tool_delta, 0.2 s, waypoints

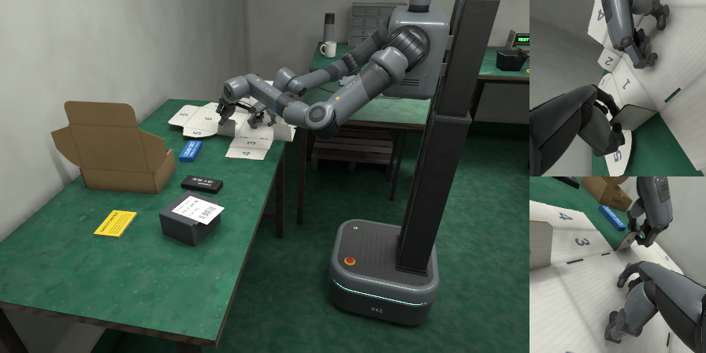R -24 660 1421, 0 100 -1, -97 0 -23, 29, tips 17 15 108, 27 77 109, 6 44 75, -13 40 67. L -185 604 1349, -50 87 3, -6 0 -100, 0, tips 18 -37 108, 24 -52 106, 6 -45 66, -13 -41 58. Base. Camera 662, -1 54 84, 100 2 0

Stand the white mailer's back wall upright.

R500498510500499499501t500500500i501500501m500500500r500500499 L512497478500500500500t503484490i499512492m500500498r500499499 B500500500
